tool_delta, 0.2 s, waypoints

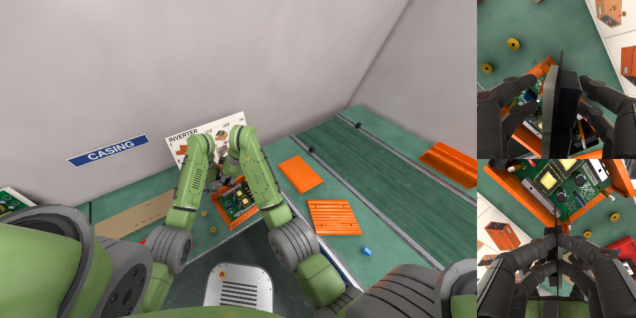R -50 580 351, -26 96 4, -11 1 -99, 0, tips 19 -5 146, 18 6 146, -18 6 146, -18 -5 145. L -117 646 360, 4 100 -3, 6 3 100, 47, tips 18 32 147, 18 -31 147, -18 -31 147, -18 31 147. Base. Head 7 52. Camera 1601, 0 79 62, 100 0 0

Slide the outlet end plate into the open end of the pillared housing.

R504500499500500500500t500530479i500459467m500459467r500538469 L512500500500500500499t500500499i500500500m500500500r500500500 B500500500
